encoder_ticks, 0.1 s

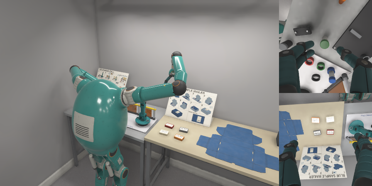R joints 107 109 -66 109 119 -113 -60, 306 -426 447, -1 1 -100, 0 100 1, 126, tips 0 -75 146, 12 74 147, -12 74 147. L joints 82 78 -97 133 -107 64 106, 312 257 81, 0 1 -100, 87 50 1, 52, tips 0 35 146, 12 -34 147, -12 -34 147. Torso joints 478. Base. Camera -992 -867 985, 80 45 -40, 49 -87 1
3271,3292,1295,3284,3399,761,1366,126,0,-75,146,12,74,147,-12,74,147,2982,2933,943,3557,826,2777,3255,52,0,35,146,12,-34,147,-12,-34,147,478,0,0,2048

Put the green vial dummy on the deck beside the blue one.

3271,3293,1295,3285,3400,761,1366,126,0,-75,146,12,74,147,-12,74,147,2959,2917,939,3538,806,2761,3256,42,0,31,146,12,-28,147,-12,-29,147,478,0,0,2048
